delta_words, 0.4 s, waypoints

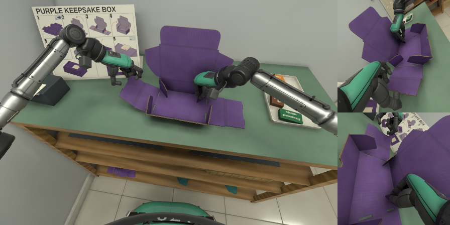R 123 429 414, 2 99 12, -69 -7 72, 0, tips 13 42 124, 16 53 126, 6 45 62, -10 43 56, -22 42 50. L -159 379 440, 4 100 1, -93 4 -36, 32, tips 16 -15 108, 16 -80 109, 6 -44 75, -10 -40 66, -21 -39 59. Base. Head 3 47. Camera 470, 0 79 61, 100 0 0

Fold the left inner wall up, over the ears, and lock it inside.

R left 1 down 15 near 2 tipnear 2t505529486i507468483m500500500r500500500l501500500 L left 32 down 2 near 13 ccw 25 open 1t500501500i500500500m500500499r500500500l500500500 B500500500 E501500
